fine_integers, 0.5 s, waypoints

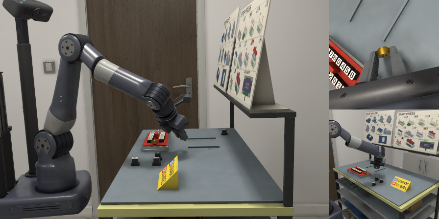R 534 -74 70, 43 54 -73, 60 -77 -22, 23. Base. Camera 351 -1225 342, 11 98 -15, 99 -11 -4
53413,-7394,7005,-24704,-7337,-8397,2331,0,0,0

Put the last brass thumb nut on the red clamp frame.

51920,-2282,8022,-24792,1979,-6351,1444,-24,35,0
